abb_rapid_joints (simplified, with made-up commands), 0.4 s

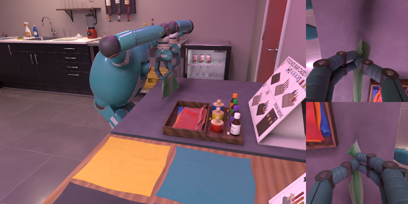R joints 111 101 -59 132 115 -97 -119, 359 -285 162, 0 -1 -100, -100 1 0, 0, tips 0 -4 143, 12 6 145, -12 6 146. L joints 136 29 -73 100 -70 91 101, 357 -95 163, 0 -1 -100, 100 -1 0, 0, tips 0 3 143, 12 -7 144, -12 -7 146. Torso joints 380. Base. Camera 660 -1362 485, -30 87 -38, 95 31 -2
T_ROB_R: MoveAbsJ [110.9,100.9,-59.1,132.1,115.4,-96.6,-118.7], v10, fine, tool0;
T_ROB_R: g_MoveTo 0.0;
T_ROB_R: Set_thumb [0.0,-3.7,142.7];
T_ROB_R: Set_index [11.5,5.6,144.8];
T_ROB_R: Set_middle [-11.5,6.1,145.5];
T_ROB_L: MoveAbsJ [135.6,29.4,-73.2,100.3,-69.5,90.7,101.2], v10, fine, tool0;
T_ROB_L: g_MoveTo 0.0;
T_ROB_L: Set_thumb [0.0,3.4,142.7];
T_ROB_L: Set_index [11.5,-6.9,144.0];
T_ROB_L: Set_middle [-11.5,-6.7,145.6];
Set_torso [379.9];
Set_base [0.0,0.0,0.0];

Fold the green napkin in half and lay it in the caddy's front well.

T_ROB_R: MoveAbsJ [110.9,101.0,-59.1,132.0,115.4,-96.5,-118.9], v100, fine, tool0;
T_ROB_R: Set_thumb [0.0,9.2,135.6];
T_ROB_R: Set_index [11.5,-4.7,139.8];
T_ROB_R: Set_middle [-11.5,-5.7,140.1];
T_ROB_L: MoveAbsJ [135.6,29.3,-73.2,100.0,-69.5,90.8,101.1], v150, fine, tool0;
T_ROB_L: Set_thumb [0.0,-9.3,135.7];
T_ROB_L: Set_index [11.5,0.4,141.0];
T_ROB_L: Set_middle [-11.5,5.9,140.1];
Set_base [0.0,-39.6,0.0];
